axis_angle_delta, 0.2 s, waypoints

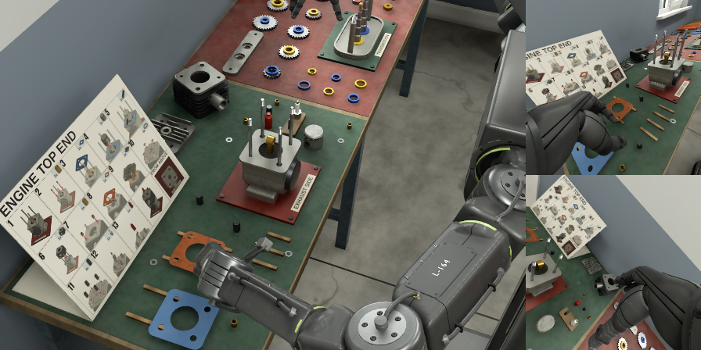R 515 -267 1143, 0 0 -100, 97 24 0, 81, tips 13 -10 103, 18 89 104, 3 90 105, -11 90 102, -24 88 86. L 476 293 961, -22 -41 -89, -91 40 4, 15, tips 12 -20 104, 12 -58 105, 5 -37 63, -8 -34 55, -18 -33 50. Base. Camera 170 928 1954, 25 -64 -73, -93 -37 1

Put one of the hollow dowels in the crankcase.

right position: 0.0 -0.1 -0.1
left position: -0.8 4.5 -11.4; rotation: -0.75 0.16 -0.65 10.4; gripper: 1.6; thumb: 0.0 0.1 0.0; index: 0.0 -0.1 0.0; middle: 0.0 0.0 0.0; ring: 0.0 0.0 0.0; little: 0.0 0.0 0.0
base: 0.0 0.0 0.0
